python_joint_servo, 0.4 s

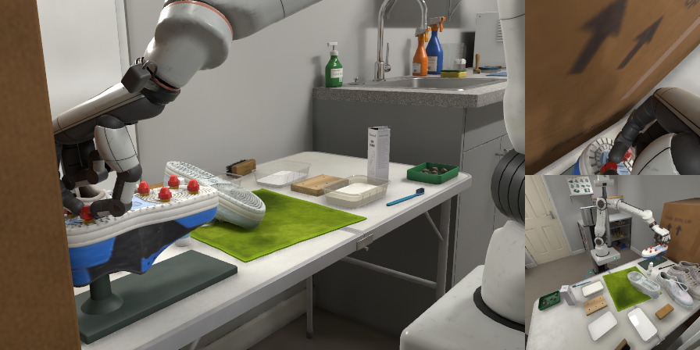R joints -49 6 107 -42 35 37, 505 446 857, 11 5 -99, 89 44 12, 1, tips 24 50 154, 26 82 157, 10 63 89, -15 61 80, -32 60 72. Torso joints 282. Base. Camera -112 767 1072, 66 -71 -24, -74 -67 -3
arm.servo_j([-0.858, 0.100, 1.860, -0.733, 0.614, 0.650])
arm.gripper.move(0.001)
arm.move_thumb(0.024, 0.050, 0.154)
arm.move_index(0.026, 0.082, 0.157)
arm.move_middle(0.010, 0.063, 0.089)
arm.move_ring(-0.015, 0.061, 0.080)
arm.move_little(-0.032, 0.060, 0.072)
torso.move(0.282)
base.move(0.000, 0.000, 0.000)

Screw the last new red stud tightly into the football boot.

arm.servo_j([-0.796, 0.088, 1.864, -0.400, 0.516, 0.225])
arm.gripper.move(0.004)
arm.move_thumb(0.024, 0.048, 0.155)
arm.move_index(0.026, 0.084, 0.157)
arm.move_ring(-0.015, 0.061, 0.081)
arm.move_little(-0.030, 0.059, 0.073)
